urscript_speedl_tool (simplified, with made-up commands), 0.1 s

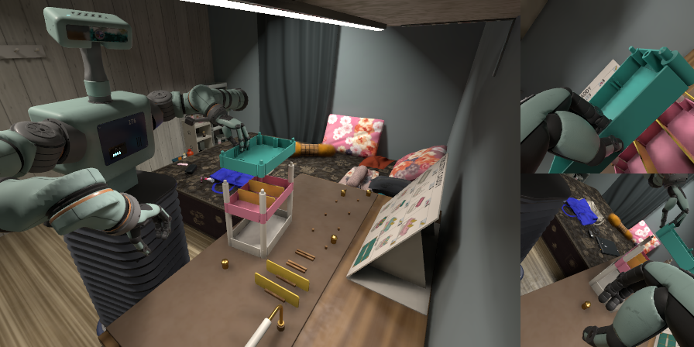R -220 340 393, 3 100 8, 30 -9 95, 30, tips 13 18 104, 18 61 105, 4 61 105. L -66 272 729, 29 94 -16, -83 33 46, 0, tips 13 -35 103, 18 -44 105, 4 -45 105. Base. Camera 1374, -1 44 90, 100 2 0

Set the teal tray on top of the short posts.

right: speedl(in_tool([0.000, 0.003, -0.001, 0.00, 0.00, 0.00]), a=5)
right: rq_move(158)
right: set_thumb([0.000, 0.000, 0.000])
right: set_index([0.000, 0.000, 0.000])
right: set_middle([0.000, 0.000, 0.000])
left: speedl(in_tool([0.008, 0.023, 0.057, 0.00, 0.00, 0.00]), a=5)
left: rq_move(254)
left: set_thumb([0.000, 0.000, 0.000])
left: set_index([0.000, 0.000, 0.000])
left: set_middle([0.000, 0.000, 0.000])
set_base([0.000, 0.000, 0.00])
